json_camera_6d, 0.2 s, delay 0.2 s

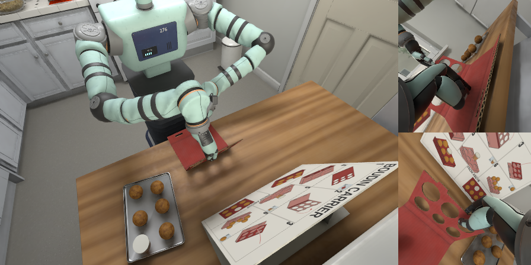R 21 60 588, -10 38 92, 49 82 -29, 0, tips 14 41 102, 13 66 105, 5 37 61. L 10 20 773, 3 91 41, 30 -39 87, 0, tips 18 -37 67, 14 -42 105, 6 -36 62. Base. Camera 629, -5 -62 -78
{"right": {"position": [0.021, 0.060, 0.588], "rotation": [0.867, -0.419, 0.269, 0.488, 0.824, -0.289], "gripper": 0.000, "thumb": [0.014, 0.041, 0.102], "index": [0.013, 0.066, 0.105], "middle": [0.005, 0.037, 0.061]}, "left": {"position": [0.010, 0.020, 0.773], "rotation": [-0.952, -0.099, 0.289, 0.304, -0.394, 0.867], "gripper": 0.000, "thumb": [0.018, -0.037, 0.067], "index": [0.014, -0.042, 0.105], "middle": [0.006, -0.036, 0.062]}, "base": [0.000, 0.000, 0.000]}

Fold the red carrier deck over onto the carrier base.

{"right": {"position": [0.022, 0.062, 0.589], "rotation": [0.867, -0.420, 0.268, 0.488, 0.825, -0.287], "gripper": 0.000, "thumb": [0.016, 0.062, 0.091], "index": [0.016, 0.037, 0.097], "middle": [0.005, 0.037, 0.057]}, "left": {"position": [0.011, 0.027, 0.779], "rotation": [-0.952, -0.098, 0.289, 0.303, -0.405, 0.863], "gripper": 0.000, "thumb": [0.018, -0.037, 0.067], "index": [0.012, -0.052, 0.106], "middle": [0.005, -0.036, 0.063]}, "base": [0.000, 0.000, 0.000]}
